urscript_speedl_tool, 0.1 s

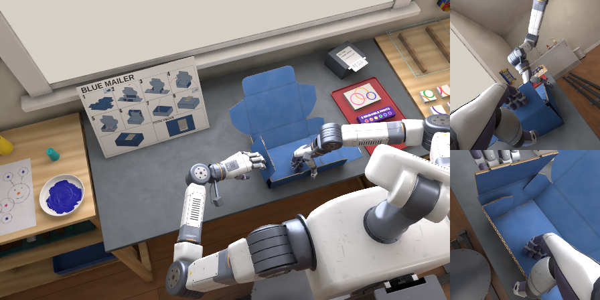R 288 1317 579, 16 88 -44, -66 43 62, 56, tips 15 11 124, 21 83 125, 4 81 125, -12 82 121, -27 86 109. L 98 1249 553, 55 81 22, -75 59 -30, 55, tips 15 -11 125, 21 -81 126, 4 -83 125, -12 -84 122, -27 -82 111. Base. Camera 1349, 0 89 46, 100 0 0

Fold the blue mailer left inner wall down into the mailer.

speedl(in_tool([-0.006, -0.001, -0.007, 0.33, 0.16, -0.02]), a=5) # right
rq_move(95) # right
set_thumb([0.000, 0.000, 0.000]) # right
set_index([0.000, 0.000, 0.000]) # right
set_middle([0.000, 0.000, 0.000]) # right
set_ring([0.000, 0.000, 0.000]) # right
set_little([0.000, 0.000, 0.000]) # right
speedl(in_tool([0.004, -0.076, 0.058, -0.07, 0.02, -0.01]), a=5) # left
rq_move(103) # left
set_thumb([0.000, 0.000, 0.000]) # left
set_index([0.000, 0.000, 0.000]) # left
set_middle([0.000, 0.000, 0.000]) # left
set_ring([0.000, 0.000, 0.000]) # left
set_little([0.000, 0.000, 0.000]) # left
set_base([0.000, 0.000, 0.00])
